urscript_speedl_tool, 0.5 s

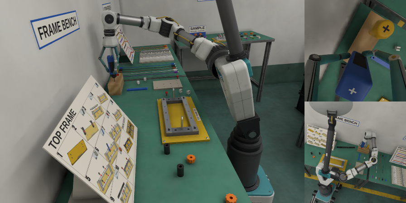R -266 386 1168, -9 100 -1, 100 9 3, 38, tips 0 -20 197, 23 13 199, -25 15 199. Base. Camera 510, -3 46 89, 100 7 0

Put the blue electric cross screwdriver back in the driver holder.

speedl(in_tool([0.000, -0.001, 0.001, 0.00, 0.00, 0.00]), a=5)
rq_move(188)
set_thumb([0.002, -0.011, 0.001])
set_index([0.047, 0.011, 0.012])
set_middle([-0.052, 0.016, 0.014])
set_base([0.000, 0.000, 0.000])
